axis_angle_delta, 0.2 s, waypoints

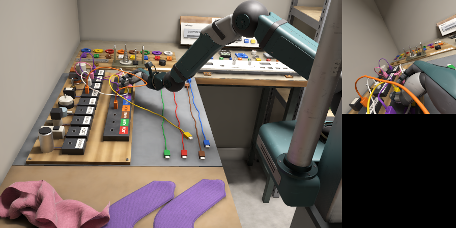R 555 602 71, 5 92 -39, 100 -5 1, 13, tips 15 27 124, 15 67 126, 7 44 74. Base. Camera -633 523 608, 87 -9 -49, -7 -100 6

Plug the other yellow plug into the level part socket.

position: -0.1 -1.7 1.2; rotation: -0.01 0.04 -1.00 0.7; gripper: 1.4; thumb: 0.0 0.0 0.0; index: 0.0 0.0 0.0; middle: 0.0 0.0 0.0
base: 0.0 0.0 0.0
